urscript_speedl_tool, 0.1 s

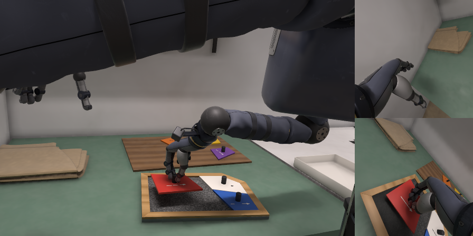R 21 376 730, -3 100 0, -64 -2 77, 8, tips 15 35 124, 24 57 125, 7 58 125, -10 42 56, -22 42 51. L -217 127 529, 0 100 0, 96 0 -29, 96, tips 15 12 123, 21 -106 124, 4 -106 125, -13 -107 122, -28 -104 102. Base. Camera 456, 2 27 96, 100 -7 0

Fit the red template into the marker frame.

speedl(in_tool([0.056, -0.062, 0.073, -0.03, 0.03, 0.45]), a=5) # right
rq_move(255) # right
set_thumb([0.000, 0.000, 0.000]) # right
set_index([0.000, 0.000, 0.000]) # right
set_middle([0.000, 0.000, 0.000]) # right
set_ring([0.000, 0.000, 0.000]) # right
set_little([0.000, 0.000, 0.000]) # right
speedl(in_tool([0.000, 0.000, 0.000, 0.00, 0.00, 0.00]), a=5) # left
rq_move(0) # left
set_thumb([0.000, 0.000, 0.000]) # left
set_index([0.000, 0.000, 0.000]) # left
set_middle([0.000, 0.000, 0.000]) # left
set_ring([0.000, 0.000, 0.000]) # left
set_little([0.000, 0.000, 0.000]) # left
set_base([0.000, 0.000, 0.00])
